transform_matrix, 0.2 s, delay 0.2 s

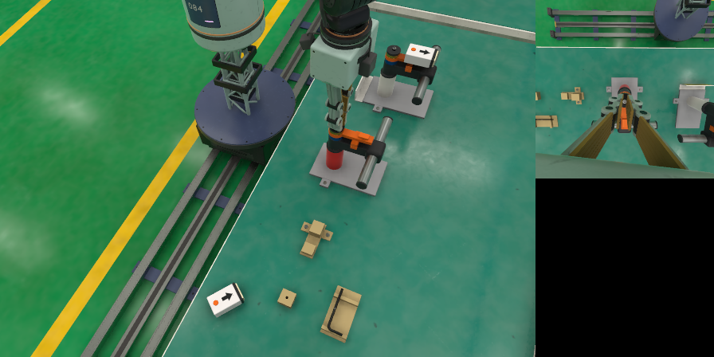R 514 622 189, 0 0 -100, -99 13 0, 9. Camera 1100 797 922, -44 -30 -85, -43 90 -9
matrix: -0.127 -0.992 -0.004 0.514 -0.992 0.127 -0.004 0.622 0.004 0.004 -1.000 0.189; gripper: 0.009

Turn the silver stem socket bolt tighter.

matrix: -0.124 -0.992 -0.003 0.519 -0.992 0.124 0.003 0.620 -0.002 0.004 -1.000 0.200; gripper: 0.049
